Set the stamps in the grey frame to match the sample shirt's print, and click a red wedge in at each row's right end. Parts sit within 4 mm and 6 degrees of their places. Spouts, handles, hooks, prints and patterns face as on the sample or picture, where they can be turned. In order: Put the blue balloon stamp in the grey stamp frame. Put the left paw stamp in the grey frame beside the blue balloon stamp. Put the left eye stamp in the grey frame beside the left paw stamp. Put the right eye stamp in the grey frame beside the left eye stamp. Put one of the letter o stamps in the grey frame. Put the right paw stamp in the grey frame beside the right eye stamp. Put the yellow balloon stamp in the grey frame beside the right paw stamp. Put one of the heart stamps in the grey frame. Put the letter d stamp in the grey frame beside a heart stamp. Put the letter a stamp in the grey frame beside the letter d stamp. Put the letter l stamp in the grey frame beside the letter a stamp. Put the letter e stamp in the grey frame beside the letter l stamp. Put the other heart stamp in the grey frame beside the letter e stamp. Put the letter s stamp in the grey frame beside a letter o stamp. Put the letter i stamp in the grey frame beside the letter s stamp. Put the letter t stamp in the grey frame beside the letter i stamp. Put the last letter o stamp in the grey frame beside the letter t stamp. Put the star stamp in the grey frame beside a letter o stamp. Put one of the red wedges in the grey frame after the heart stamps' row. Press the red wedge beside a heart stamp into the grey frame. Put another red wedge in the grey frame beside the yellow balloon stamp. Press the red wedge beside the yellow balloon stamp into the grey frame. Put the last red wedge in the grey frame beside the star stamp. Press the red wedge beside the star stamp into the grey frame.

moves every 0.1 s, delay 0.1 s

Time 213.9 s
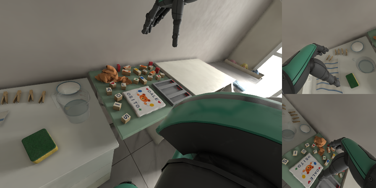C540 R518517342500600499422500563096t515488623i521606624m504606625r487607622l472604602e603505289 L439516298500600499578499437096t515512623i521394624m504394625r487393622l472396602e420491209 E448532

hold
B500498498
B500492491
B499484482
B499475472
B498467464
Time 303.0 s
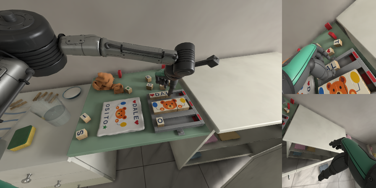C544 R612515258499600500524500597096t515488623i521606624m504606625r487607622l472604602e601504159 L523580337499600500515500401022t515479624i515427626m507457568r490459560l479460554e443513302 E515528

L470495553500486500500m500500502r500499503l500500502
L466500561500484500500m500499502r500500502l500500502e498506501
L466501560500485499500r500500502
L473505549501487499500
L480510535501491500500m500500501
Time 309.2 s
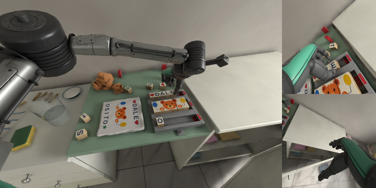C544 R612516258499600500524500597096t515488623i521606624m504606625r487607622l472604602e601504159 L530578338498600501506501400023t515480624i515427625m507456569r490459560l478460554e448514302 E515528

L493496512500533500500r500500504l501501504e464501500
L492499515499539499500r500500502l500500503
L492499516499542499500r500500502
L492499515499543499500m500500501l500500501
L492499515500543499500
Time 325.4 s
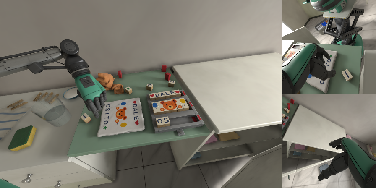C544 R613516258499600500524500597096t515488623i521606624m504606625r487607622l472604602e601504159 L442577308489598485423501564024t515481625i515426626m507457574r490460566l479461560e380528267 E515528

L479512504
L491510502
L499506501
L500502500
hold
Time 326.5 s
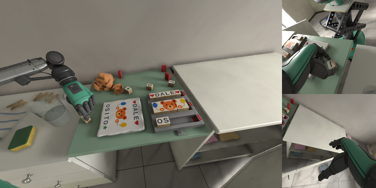C544 R612516258499600500524500597096t515488623i521606624m504606625r487607622l472604602e601504159 L434586309489598484419500558016t515475625i515432626m507457574r490460566l479461560e379530265 E515528

Lt500497499i500505499
Lt501491497i501509497m500500498r500499498l500499498
L500500500t501486496i502514495m500500497r500500497l501500497
L504493499500501500500t501485496i502514496
L511484499500503500500t501485496i502514496m500500497r500500497l501500497
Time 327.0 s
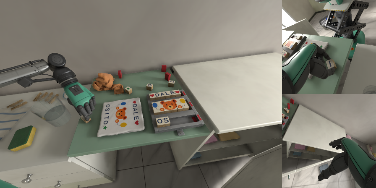C544 R612516258499600500524500597096t515488623i521606624m504606625r487607622l472604602e601504159 L435586309489598484419500559013t515474624i515434625m507456571r490460563l479461557e379530265 E515528

L527471497501507500500m500500497r500500497
L543464496500511500500m500500497l500500498e516481526
L559470494500515500500m500500497r500500497l500500498e526476536
L568484494500517500500e536474543
L572495493500519500500m500500497r500499497l500499498
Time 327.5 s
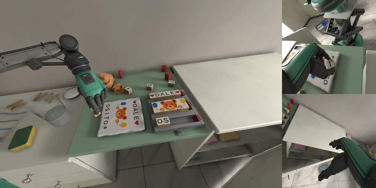C544 R612516258499600500524500597096t515488623i521606624m504606625r487607622l472604602e601504159 L457573307486598488432500574013t515473624i515434625m507456567r490460559l479461554e389521278 E515528

L572499493500519499500
L572500492500519499500m500500497r500499498l500499498e559487541
L572501492500518499500e566490537
L573500493500519499500e571493531
L572501493500519499500m500499499r499499499l500499499e576498525
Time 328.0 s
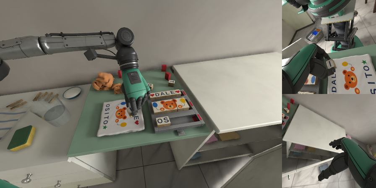C544 R612515258499600500524500597096t515488623i521606624m504606625r487607622l472604602e601504159 L492572304483598492460500592013t515473624i515434625m507456564r490459557l478459552e419515298 E515528

L571500493500518499500e577501517
L566501493500517499500e574504509
L553503495500514499500r500498499e562507503
L537506496500510499500e544506499
L519509498
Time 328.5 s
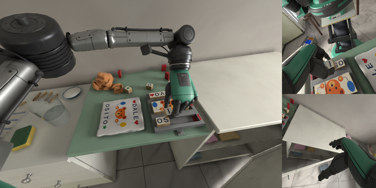C544 R612515258499600500524500597096t515488623i521606624m504606625r487607622l472604602e600504159 L519573301481598496484501599014t515473624i515434625m507455563r490457556l478458551e448515303 E515528

L507509500
L501506501501500499500
hold
hold
hold
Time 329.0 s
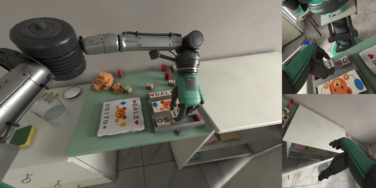C544 R612515258499600500524500597096t515488623i521606624m504606625r487607622l472604602e601504159 L523576301482598497487500599014t515473624i515434625m507455563r490457556l478458551e454517303 E515528

hold
L500505500
L499510500e499510502
L499512500e500514503
L500511500e499512502
L500510500e499508501
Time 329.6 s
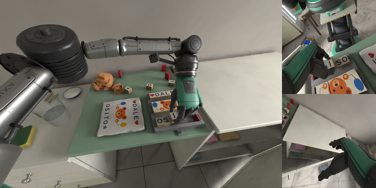C544 R612516258499600500524500597096t515488623i521606624m504606625r487607622l472604602e601504159 L523580301482598497487500599014t515473624i515434625m507455563r490457556l478458551e454522303 E515528

L500508500
L499506499
L498506499
L498504500
L498502500
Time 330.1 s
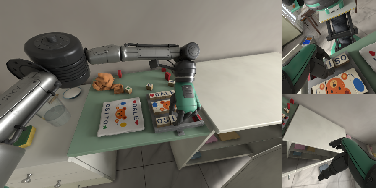C544 R612516258499600500524500597096t515488623i521606624m504606625r487607622l472604602e601504159 L523584301482598497487500599014t515473624i515434625m507455563r490457556l478458551e454524304 E515528

L498500500
hold
hold
hold
L500500500t500493498i501507498
L501499500t500501500i500501500
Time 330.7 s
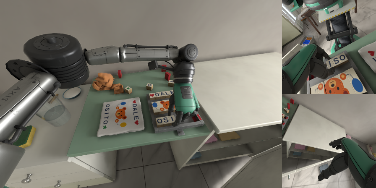C544 R612516258499600500524500597096t515488623i521606624m504606625r487607622l472604602e601504159 L522584301482598497487500599014t515473624i515434625m507455563r490457556l478458551e453524304 E515528

Li500499500
Lt500501500i500498500
Lt500502500i500498500
L500499500t500503500i500498500
L500493500t500505500i500495500m500501504r500502504l500501503
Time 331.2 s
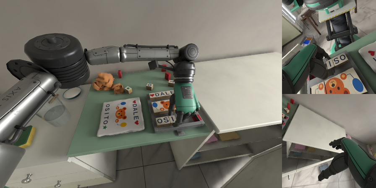C544 R612516258499600500524500597096t515488623i521606624m504606625r487607622l472604602e601504159 L522584301482598497487500599017t515476624i515431625m507455563r490457556l478458551e453524304 E515528

L500487502500499500500t500503500m500501507r500501503
L501481509500495499500m500502507r500502507l501502506
L503481519501489497500m499500506r500500504
L506486535502481494500m499500505r500500504l500500503e491496500
L508494549503474492500r500500502l500500502e491500501
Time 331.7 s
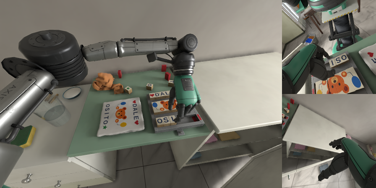C544 R612516258499600500524500597096t515488623i521606624m504606625r487607622l472604602e601504159 L523577306485599497477500597023t514479624i515426625m506457571r490459562l479461557e451522304 E515528

L509499560504469490500r500500502l500500502e490503501
L511501563505466490500e494506502
L512500564507465491500r500500502e496505501
L512500563508465492500r500501501l501500501e500504501
L512500561509467492500r500501501e501502500
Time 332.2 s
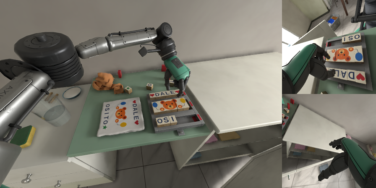C544 R612515258499600500524500597096t515488623i521606624m504606625r487607622l472604602e601504159 L529576333500600500434500575023t514480624i515426625m506457574r490459565l478461559e449523304 E515528

L511501557509469494500
L509506544508476496500
L507511529506484497500
L504513514504492498500
L502510505
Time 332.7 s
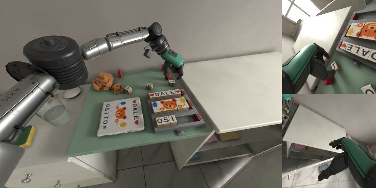C544 R612515258499600500524500597096t515488623i521606624m504606625r487607622l472604602e601504159 L534578357506599513407500537023t514480624i515426625m506457574r490459566l479461560e452525304 E515528

L500505501501499500500
L500502500
hold
hold
L500507499t500496500i500506500
L500513499
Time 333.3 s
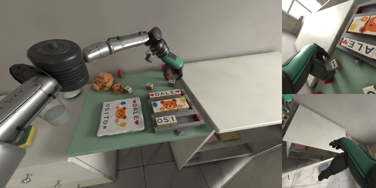C544 R612515258499600500524500597096t515488623i521606624m504606625r487607622l472604602e601504159 L534581359506599515406500534023t514480624i515426625m506457574r490459566l479461560e452527304 E515528

L499514500t500496500
L500509500t500496500i500506500
L500505500i500506500
Lt500497500i500506500
Lt501497500i501504499
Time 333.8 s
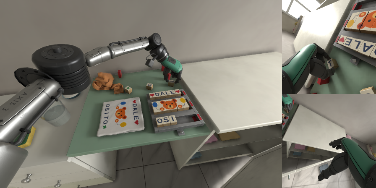C544 R612515258499600500524500597096t515488623i521606624m504606625r487607622l472604602e601504159 L534586359506599515406500534015t514475624i515433626m506457574r490459566l479461560e452529304 E515528

L499499500t501491498i501509497m500499498r500500498l500500498
L499494498500498500500t502486496i502514495m500500497r500500497
L499486495500494500500l501500497e488484500
L500472486500486500500t502485496i502514496m500500497r500500497
L500463477500477500500m500500497r500500497l501499498
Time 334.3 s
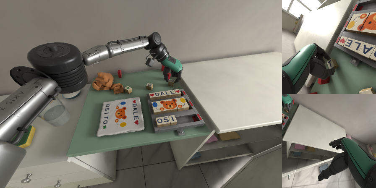C544 R612515258499600500524500597096t515488623i521606624m504606625r487607622l472604602e601504159 L534583357505599515404500529014t515474624i515435625m506457571r490459563l479461557e447523304 E515528

L499468468501469500500m500500497l500500498
Re500500499 L498481464500465500500m500500497r500500497l500500498e480438481
L499493462499464499500
L500498463499464499500m500500497r500499497l500499498
L500500463499465500500e542428451
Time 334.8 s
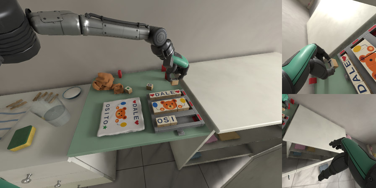C544 R612516258499600500524500597096t515488623i521606624m504606625r487607622l472604602e601504159 L533573342495599516403500475014t515474624i515435625m506456567r490460559l479460554e441494294 E515528

L499499464499464500500t501485496m500500497r500499498l500499498e560432436
L497499465499463500500e562448432
L496500463500460500500m500499498r499499498l500499498e548470444
L497500462500458500500e528486466
L497500462500457500500e514498488
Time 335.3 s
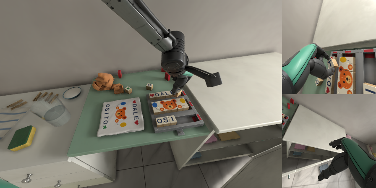C544 R612516258499600500524500597096t515488623i521606624m504606625r487607622l472604602e601504159 L531573326487599511432499427014t515474624i515435625m506456563r490458557l478459552e462472270 E515528

L497499462499457500500e508504503
L497500462499459500500e507510512
L498500464499462500500e509513516
L499503472499471500500e509515516
L499505481499480500500e507514515
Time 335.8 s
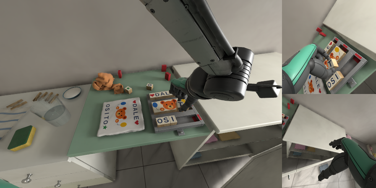C544 R612516258499600500524500597096t515488623i521606624m504606625r487607622l472604602e601504159 L529574308483599501495500400014t515474624i515435625m506456563r490458556l478458551e468474269 E515528

L500508490499489500500e504513514
L500507496e502509512
L500505499e501505507
Le500502503
hold
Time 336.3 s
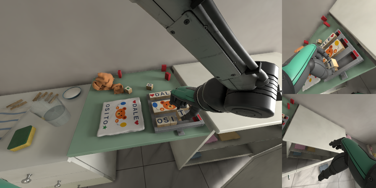C544 R612516258499600500524500597096t515488623i521606624m504606625r487607622l472604602e601504159 L528577302483598497514500401014t515474624i515435625m506456563r490458556l478458551e470479274 E515528

hold
hold
hold
L500504500500500501500
L500510500499500502500e505510509
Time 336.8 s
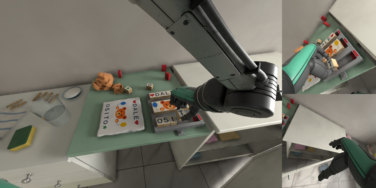C544 R612515258499600500524500597096t515488623i521606624m504606625r487607622l472604602e601504159 L529577302483598497514500401014t515474624i515435625m506456563r490458556l478458551e470479274 E515528

L500513501e504513512
L500512501e502512512
L500509500e501510510
L500507499e501509509
L499507499e500509509
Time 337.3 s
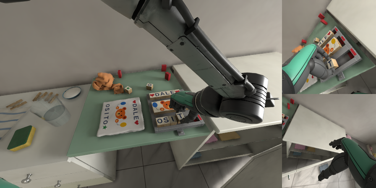C544 R612516258499600500524500597096t515488623i521606624m504606625r487607622l472604602e601504159 L529583302481598496514499401014t515474624i515435625m506456563r490458556l478458551e472484280 E515528

L498507500e499508508
L498504500e497507508
L497502500e496507508
hold
hold
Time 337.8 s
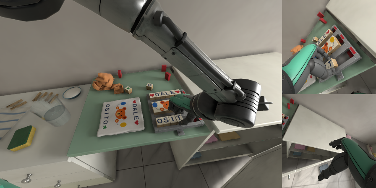C544 R612516258499600500524500597096t515488623i521606624m504606625r487607622l472604602e601504159 L528585302481598496514499401014t515474624i515435625m506456563r490458556l478458551e470487283 E515528

hold
Lt500489497i502511497r500499500e499503503
L501499500t500496499i501504499
Lt500501500i500499500r500501500e499505504
Lr500501500
Lt501502500i500498500
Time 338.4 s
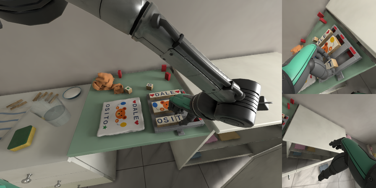C544 R612516258499600500524500597096t515488623i521606624m504606625r487607622l472604602e601504159 L528584302481598496514499401015t514475624i515434625m506456563r490458556l478458551e470488284 E515528

L500498500t500502500i500498500
L499491500500499500500t500504500i500496500e495502504
L498484502500498500500t500503500i500496500m500500502r500500501l500501501e489505509
L493481513500492499500t500501500m500501506r500501504e482511516
L487483527501486498500m500502507l501502505e478515519
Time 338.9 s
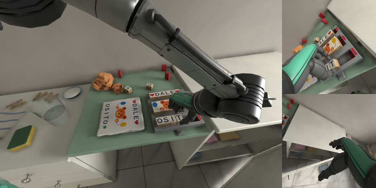C544 R612515258499600500524500597096t515488623i521606624m504606625r487607622l472604602e601504159 L528581303481598496515499401021t515479624i515429625m506456563r490458556l478459551e467489286 E515528

L479490544502476496500m500501507r500501507l501501504e478516518
L473496557503469494500m500500506l501502504e481516515
L469499565503464494500r500500504l500500504e482521516
L467500567504462494500r500500502l500500504e486523515
L468500567505462495500r500500502
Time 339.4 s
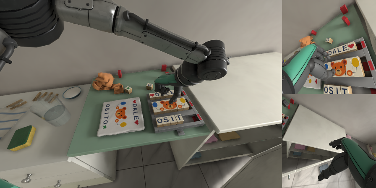C544 R612515258499600500524500597096t515488623i521606624m504606625r487607622l472604602e601504159 L516577328492599493559499420021t515479624i515428625m506457573r490460564l478461557e455500296 E515528

L470501563506465496500
L476504550505472497500
L483509536504479498500
L491512520503489499500
L497510508502496500500
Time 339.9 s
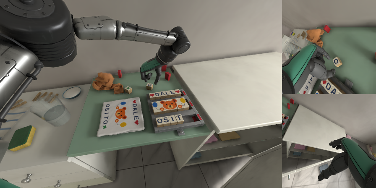C544 R612515258499600500524500597096t515488623i521606624m504606625r487607622l472604602e601504159 L504579354500600498591499458021t515478624i515428625m506457574r490460566l478461560e458510300 E515528

L500506501
L501502499501500500500
hold
hold
L500499500
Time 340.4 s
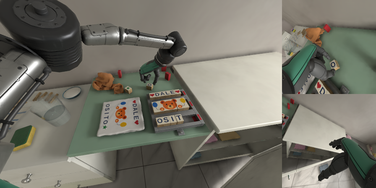C544 R612515258499600500524500597096t515488623i521606624m504606625r487607622l472604602e601504159 L504582354500600500591500459021t515478624i515428625m506457574r490460566l478461560e458511300 E515528

hold
hold
L500499500
hold
L500499500
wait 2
L500506500t500496500i500505500
L500512500499500500500
L500515500i500505500
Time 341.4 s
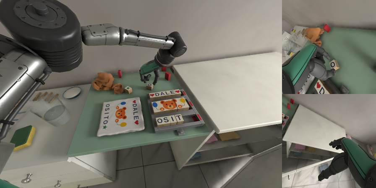C544 R612515258499600500524500597096t515488623i521606624m504606625r487607622l472604602e601504159 L504583355500600500591500459019t515477624i515430625m506457574r490460566l478461560e458511300 E515528

L500511500t500497500i500505500e498511503
Lt500500501i500505500
Lt500499500i500503499
Lt501493499i501507498m500500499r500500499l501500498
L500499499t501486496i501511496m500500497r500500497
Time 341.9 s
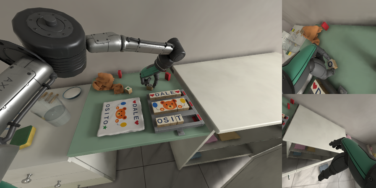C544 R612516258499600500524500597096t515488623i521606624m504606625r487607622l472604602e601504159 L504587355500600499591500459015t515475625i515434625m506457574r490460566l479461559e458515302 E515528

L502493496500502500500t502485496i502512496l501500497
L505484491500505500500t501485496i502514496m500500497r500500497
L513471478500513500500m500500497r500500497l501500498
L521464463500521500500m500500497l500500498
L529470449500528500500m500500497r500500497l500500498e492469490
